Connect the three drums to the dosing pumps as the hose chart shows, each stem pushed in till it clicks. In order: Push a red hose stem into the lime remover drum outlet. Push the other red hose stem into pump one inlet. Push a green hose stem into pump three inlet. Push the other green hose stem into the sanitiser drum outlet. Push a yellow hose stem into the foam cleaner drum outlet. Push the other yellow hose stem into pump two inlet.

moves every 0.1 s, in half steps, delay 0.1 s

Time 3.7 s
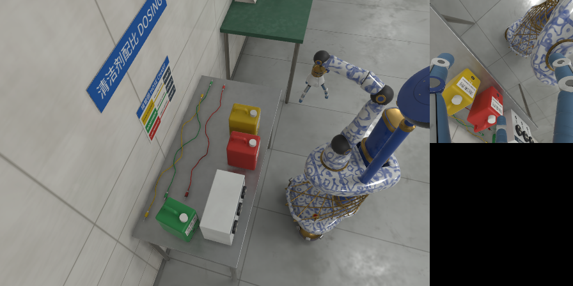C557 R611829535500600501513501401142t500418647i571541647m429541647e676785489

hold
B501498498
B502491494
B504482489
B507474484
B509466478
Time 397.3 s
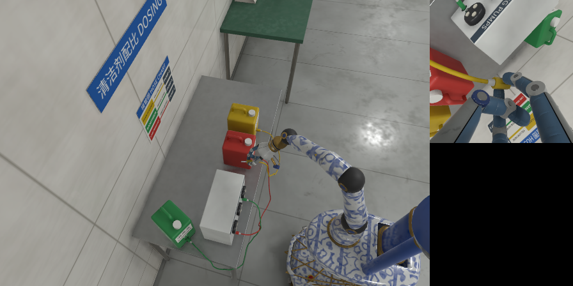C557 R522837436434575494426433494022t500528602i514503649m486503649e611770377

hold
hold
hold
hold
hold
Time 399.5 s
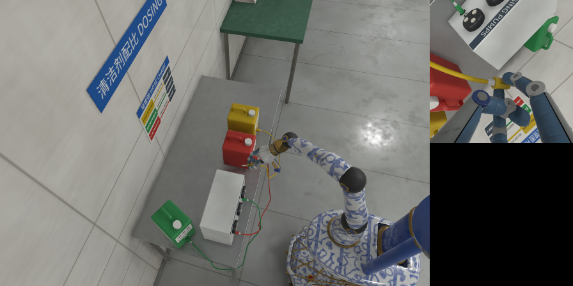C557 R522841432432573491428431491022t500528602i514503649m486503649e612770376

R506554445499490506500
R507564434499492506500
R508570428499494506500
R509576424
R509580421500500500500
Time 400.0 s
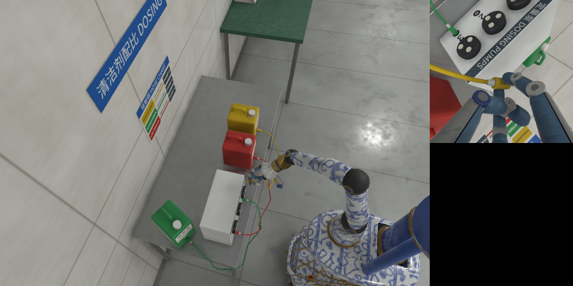C557 R523857415428568486433427487022t500528602i514502649m486503649e614769374

R507582420499504497500
R508584423500508496500
R506586427502512492500
R506588431501516489500
R504594435500520487500
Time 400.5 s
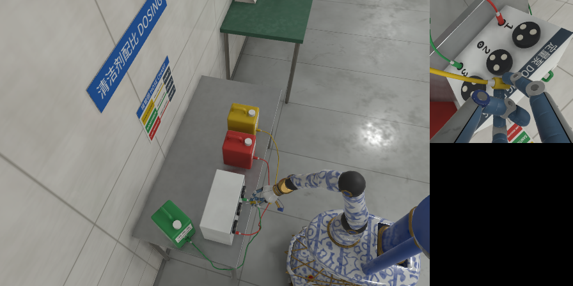C557 R525879395430571491430429491022t500528602i514502649m486503649e611770372

R500598442501522485500
R495596453502526483500
R490592463500528482500
R485586477499528484500
R480574486499526484500
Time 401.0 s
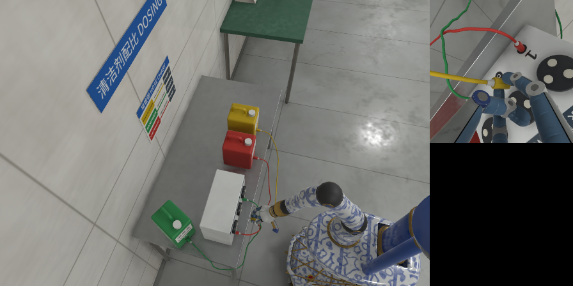C557 R524905383440580505420440507022t500528602i514502649m486503650e591778365

R481560493498524486500
R482548495497520487500
R487534500497516492500
R490522502498510495500
R495510502499506497500
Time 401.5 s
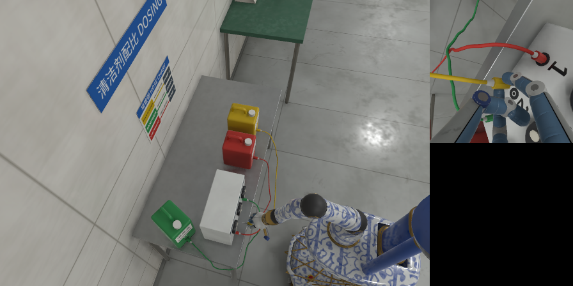C557 R520919381451586513417449523022t500528602i514502649m486503650e577788358

hold
R500500500
hold
hold
hold
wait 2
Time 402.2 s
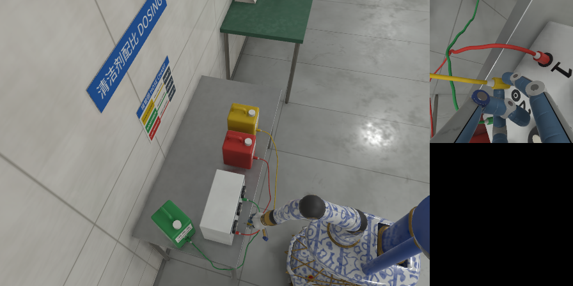C557 R520920381452587514417450524022t500528602i514502649m486503650e576789358

hold
hold
hold
hold
hold
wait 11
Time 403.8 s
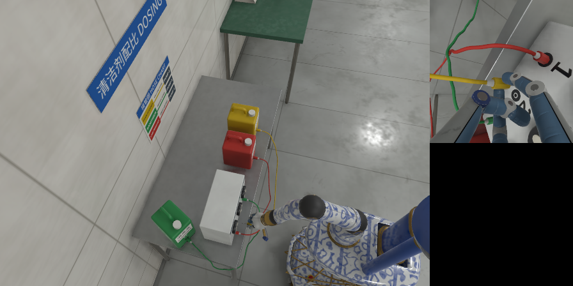C557 R520920381452587513417450524022t500528602i514502649m486503650e576789358

hold
hold
hold
hold
hold
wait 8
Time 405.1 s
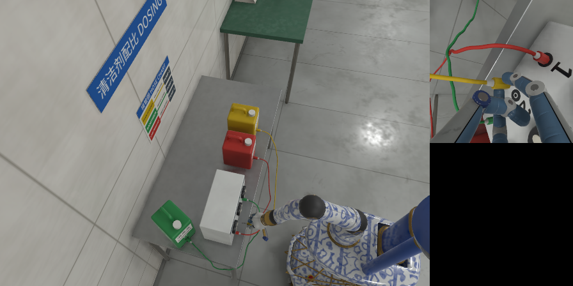C557 R520920381452587513417450524022t500528602i514502649m486503650e576789358

hold
hold
hold
hold
hold
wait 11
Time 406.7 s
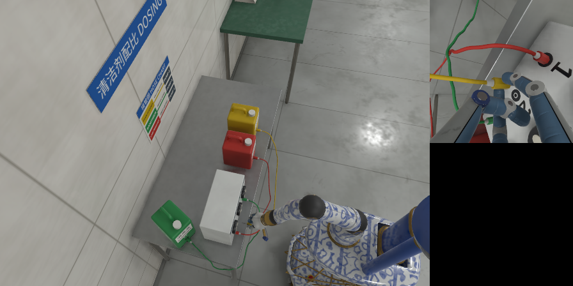C557 R520920381452587513417450524022t500528602i514502649m486503650e576789358

hold
hold
hold
hold
hold
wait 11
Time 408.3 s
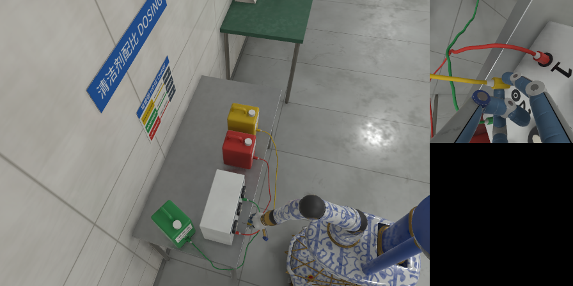C557 R520920381452587513417450524022t500528602i514502649m486503650e576789358

hold
hold
hold
hold
hold
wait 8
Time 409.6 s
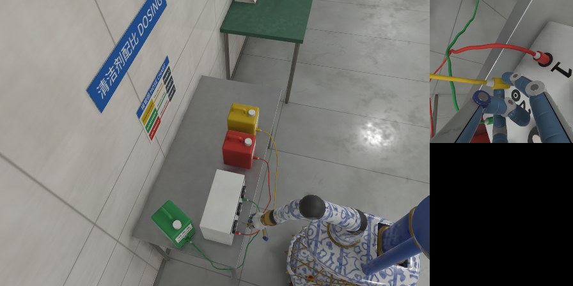C557 R520920381452587513417450524022t500528602i514502649m486504650e576789358

hold
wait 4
R495500515500506496500
R492502529499510493500
R490504537498514490500
R490504537498514490500
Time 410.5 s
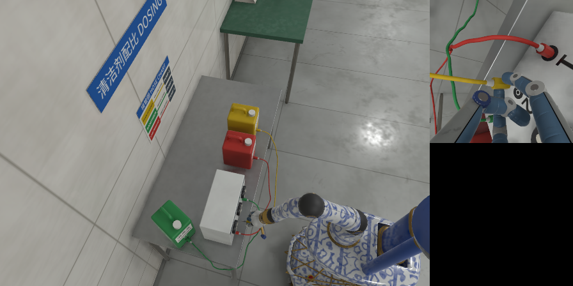C557 R519920385456588515416453529022t500528602i514502649m486504650e575790359

R491502531497512492500
R494502524499508493500
R497500514
hold
hold
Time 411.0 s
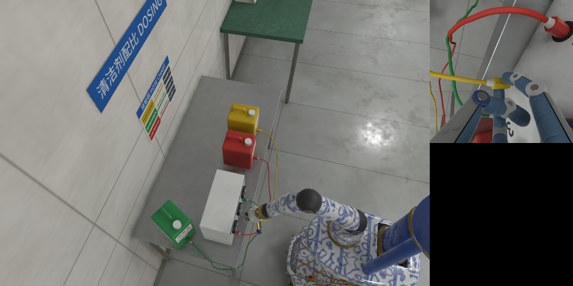C557 R517921392462591518416458535022t500528602i514502649m486504650e574791365

hold
hold
hold
R499500497
hold
hold
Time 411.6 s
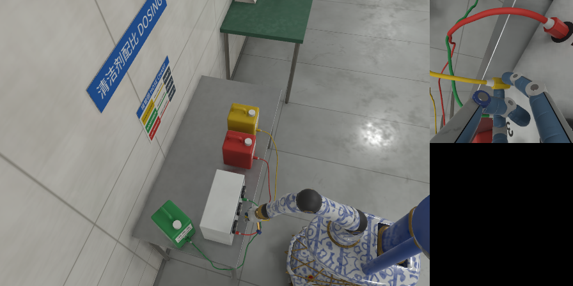C557 R517921391462591518416458535022t500528602i514502649m486504650e574791364

hold
hold
hold
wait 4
R498498504498500499500
R495498504
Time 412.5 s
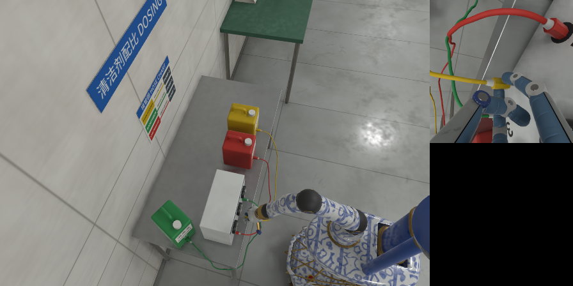C557 R517921391462591518416458535022t500528602i514502649m486504650e574791364

R493500505497500501500
R492500503
R491500504
R489500504
R487500504
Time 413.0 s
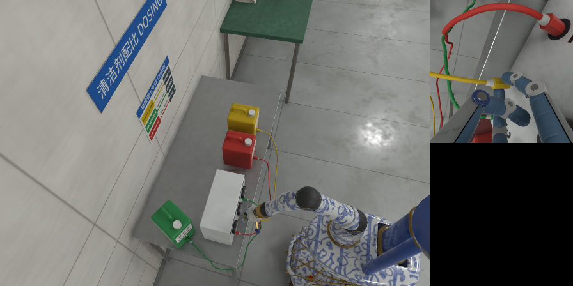C557 R515921392462591516416459536022t500528602i514502649m486504650e574791367

R485500503
hold
hold
R500498500
hold
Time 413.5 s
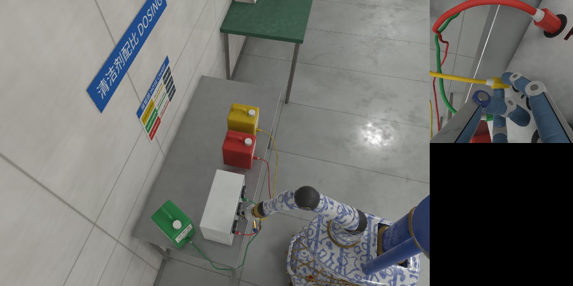C557 R513921393462591516416459536021t500528602i513501649m486503649e573792368

Rm512497495
hold
Ri487500495
Rt500500499m511497495
Rt500500498
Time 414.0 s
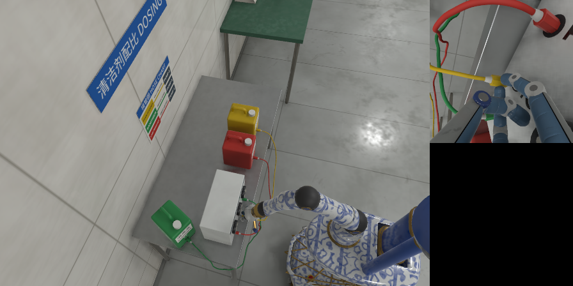C557 R513921393462591516416459536018t500528602i511501648m489503649e573792368

hold
hold
hold
hold
hold
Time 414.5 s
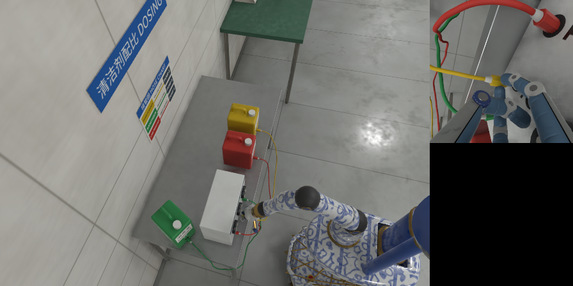C557 R513921393462591516416459536018t500528600i511501648m489503649e573792368

hold
hold
R499504502
R499506502
hold
hold
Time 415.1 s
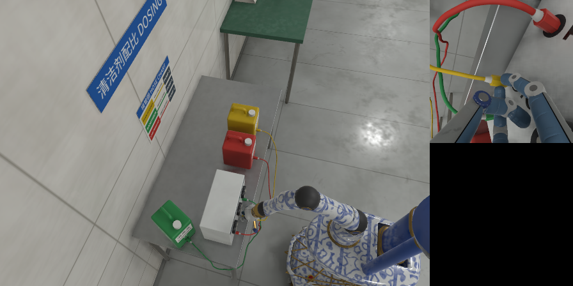C557 R513921393462591516416458536018t500528600i511501648m489503649e573792368

Ri506503500m494503500
Rt500500501i509505500m491505500
Ri510506500m490506500
Rt500500502i509505501m491505501
R500500500i500502500m500501500
Ri496501499m504500499
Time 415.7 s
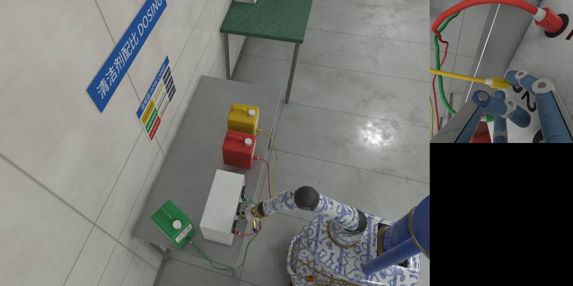C557 R513922393462591516416459536031t500528602i520506648m480509649e573793368

Ri494501498m506499498
hold
Ri498501499
hold
hold
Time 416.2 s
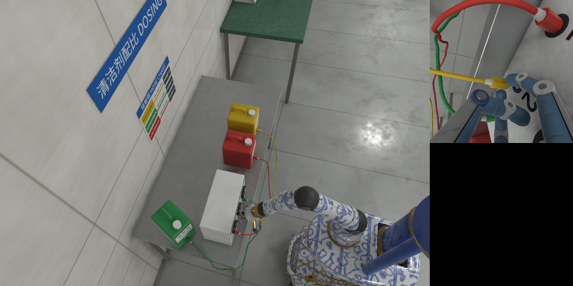C557 R513922393462591516416459536026t500528603i515508647m485508647e573793368

hold
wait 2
R500502500
R500506500
hold
hold
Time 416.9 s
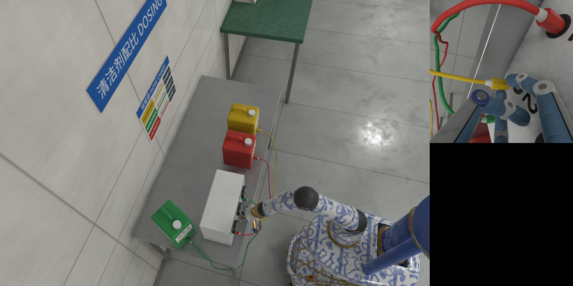C557 R513922393462591516416459536026t500528603i515508646m485508647e572793368

Rm501501499
hold
hold
Rm501501499
Rm501500500
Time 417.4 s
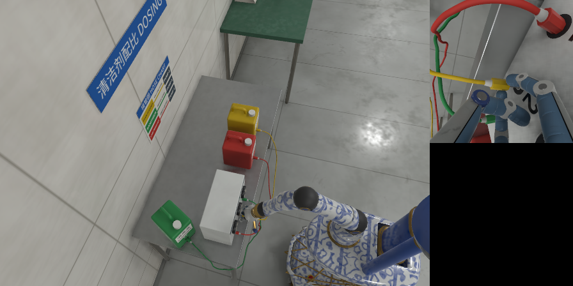C557 R513922393462591516416459536026t500528603i515508646m485509646e572793368

Ri501501500m499501500
Rm498501501
Rm496501501
Ri501501500m498500501
Rm500499500
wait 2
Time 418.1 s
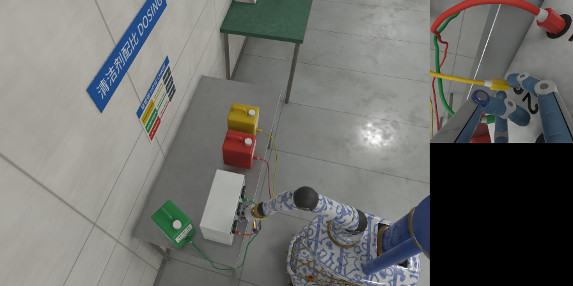C557 R513922393462591516416459536029t500528603i517509646m483510647e572793368

hold
hold
hold
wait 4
R500502500
R500506500
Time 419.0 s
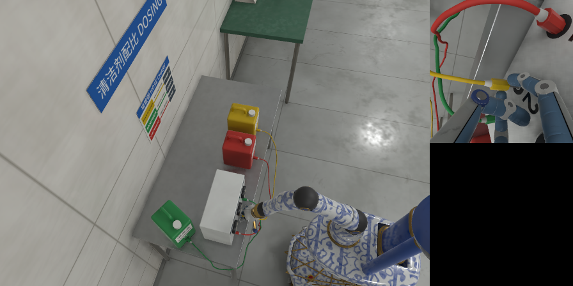C557 R513922393462591516416459536028t500528603i517509647m483509647e572793368

R500506500
R500506500
hold
Rm501500500
hold
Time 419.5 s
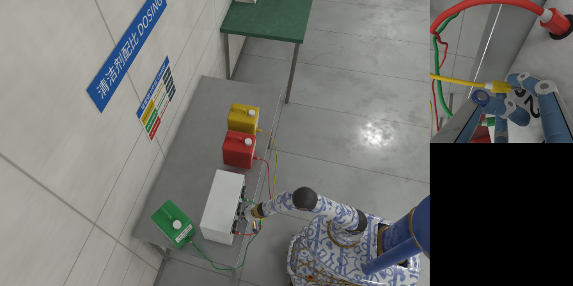C557 R512924393462591516416459536029t500528603i517509647m483509647e571794368

Rm501501499
hold
hold
Rm502500499
hold
Ri493496500m508495500
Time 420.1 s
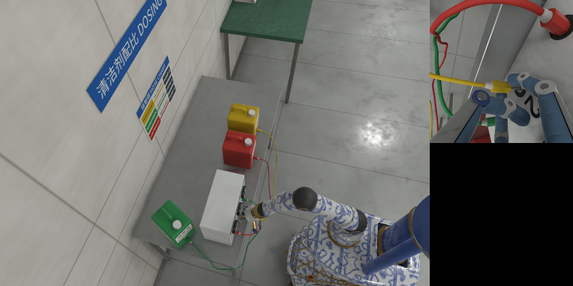C557 R512924393462591516416459536029t500528603i517509647m483510646e571794368

Rm509494501
Ri492496500
Ri489495498m510495500
Ri485494495m514493496
Ri482494493m518492492
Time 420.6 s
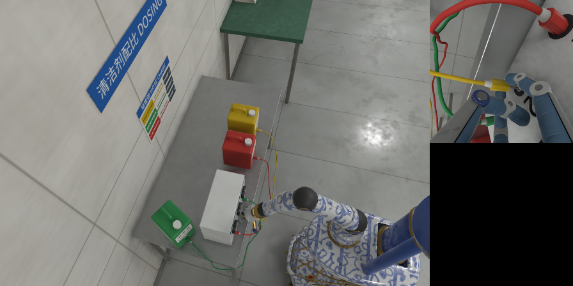C557 R512923393462591516416458536025t500528603i514507649m485507650e571794368

Ri479493489m519493490
Ri479495489
hold
hold
hold
hold
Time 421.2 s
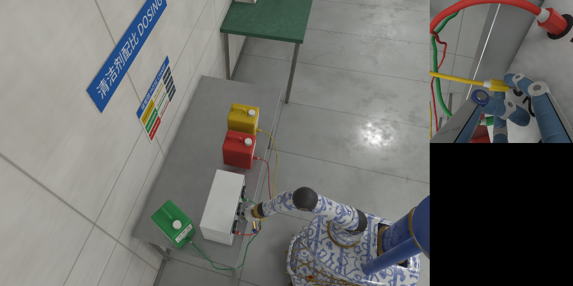C557 R512923393462591516417458536023t500528603i513505648m485506650e571794368

hold
R502500501
R499496502
R497494501
R496492503
R497492501
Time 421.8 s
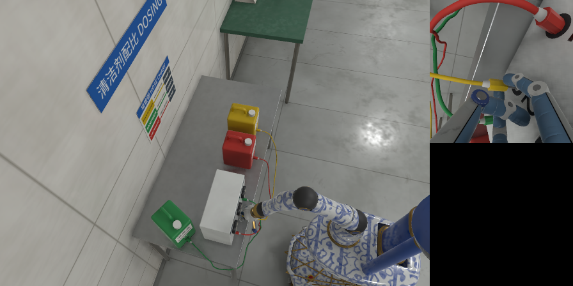C557 R512923393462591516416459536023t500528603i513504648m484504650e572794368

hold
hold
hold
hold
hold
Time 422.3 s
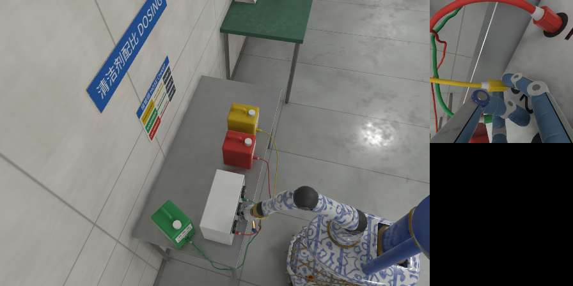C557 R511922393462591516416459536022t500528603i512503648m484503650e572794369

hold
hold
hold
R497500501
R493500501
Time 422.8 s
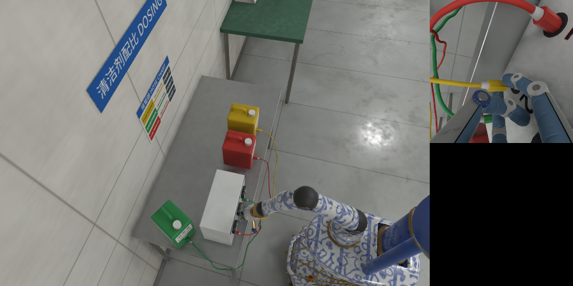C557 R511922393462591516416459536022t500528603i512503648m484503650e572794369

R489500504
R489498504
hold
R495500502
hold
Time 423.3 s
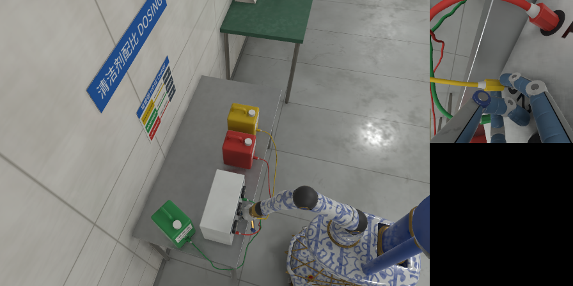C557 R510922394462591516416459536022t500528603i511499646m483500649e572794369

hold
hold
hold
hold
hold
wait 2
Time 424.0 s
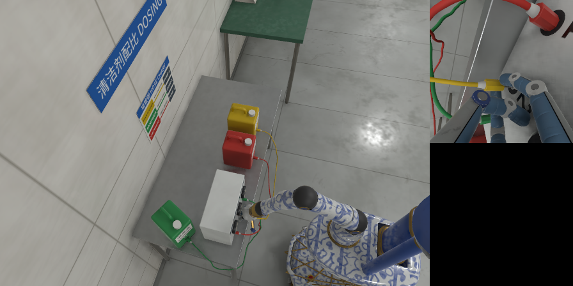C557 R510922394462591516416459536022t500528603i511499646m483499649e572794369

hold
hold
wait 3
R497500501504500511500
R500502500505500521500
R501502498507500526500e489510447
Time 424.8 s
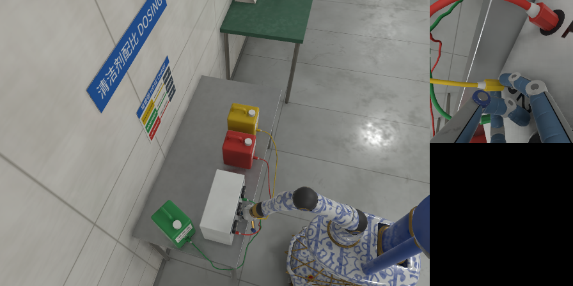C557 R510922394458589517418455535022t500528602i511499646m483499649e571794368

R500500500508500524500
hold
R496498503501500503500
hold
hold
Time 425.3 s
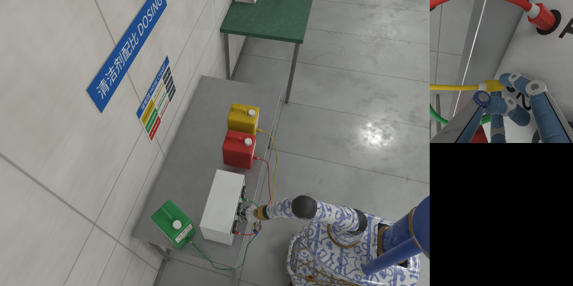C557 R510922394448583520424444534022t500528603i511499646m483499649e570796360

hold
R497500501
hold
hold
hold
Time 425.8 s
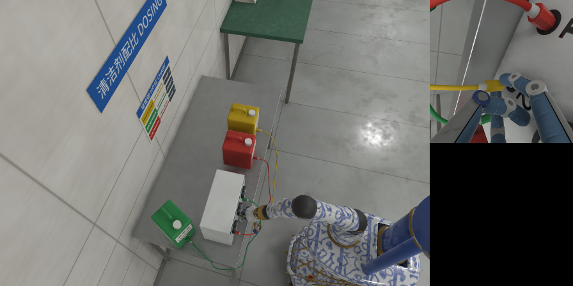C557 R510922394448583520424444534022t500528602i511499646m483499649e570796360

hold
R495500502
R490500502
R487498503
R487498504
R487500504
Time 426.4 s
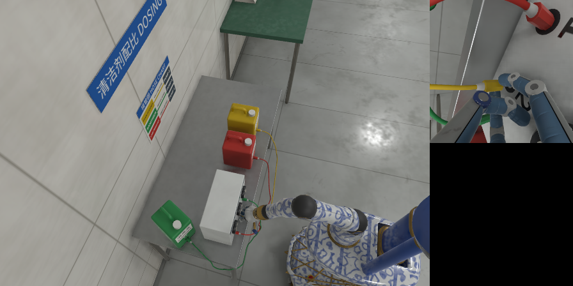C557 R509922394448583520424445534022t500528603i510497645m483497648e569796360

R487500503
R493500501
R497500501
R497500501500500500500
hold
hold
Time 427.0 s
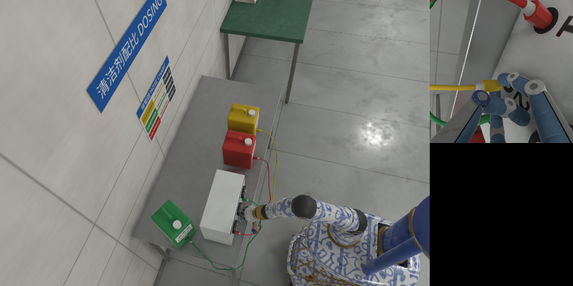C557 R508922394448583520424445534022t500528603i511496645m483498648e569796361

hold
R493500501
R490500502
R489500504
R487500503
hold
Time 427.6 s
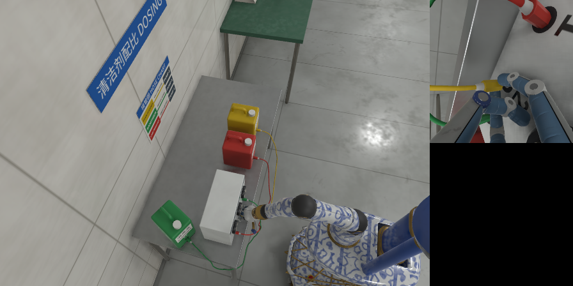C557 R508922394449583520424445534022t500528602i511496645m483498648e569796361

hold
R500500500
R505500498
hold
hold
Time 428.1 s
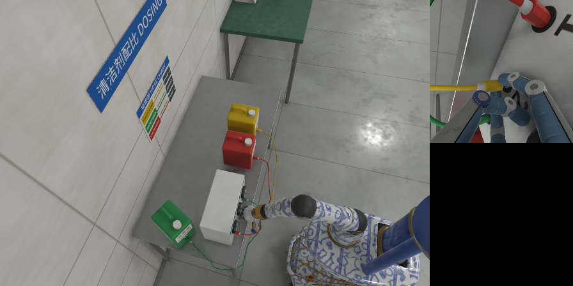C557 R508922394448583520424445534021t500528603i511498646m483500649e569796361

hold
hold
R504500500
R507500499
R507500499
hold
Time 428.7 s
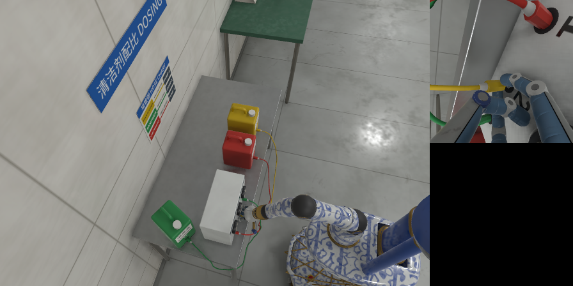C557 R509922394448583520424445534021t500528602i511501647m484503650e569796361

R503500499
hold
Ri510505500m498502500
Ri509505499m490506500
Rt500500499i509505499
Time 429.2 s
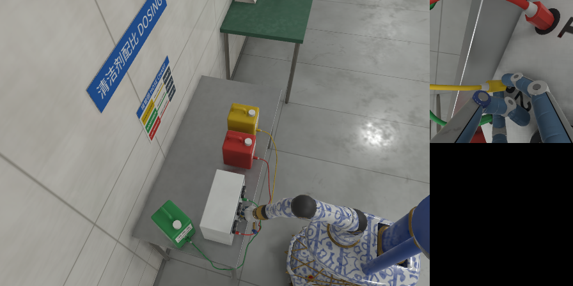C557 R509922394448583520424445534024t500528603i514503646m483504650e569796360

Ri511506500m489505500
Ri505505501m498503499
Ri502504501m503502498
Rt500500501i498504501m505502498
Ri496506501
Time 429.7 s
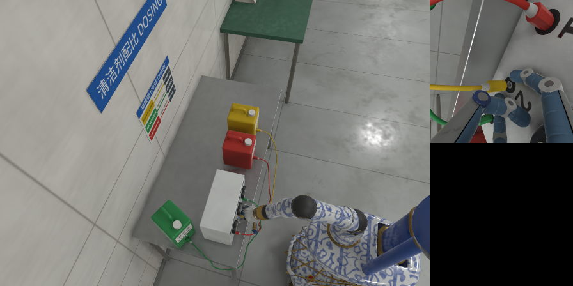C557 R509922394448583520424445534037t500528602i524509646m476510648e569796360

Ri494508501
Ri493509500
hold
Ri496508499
Ri499508499
R501500503500500500500i503507499
R513502500500494496500i506506500
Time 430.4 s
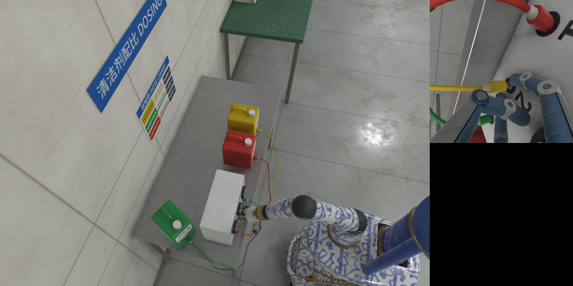C557 R509922393448583520424445533034t500528603i518513646m478511648e570796360

R528506498499486493500i509503501
R536510496500482491500i506498502
R533508497499484493500i500495501
R520504497500490496500i497496500m500501499
R510502498499496497500i496497499
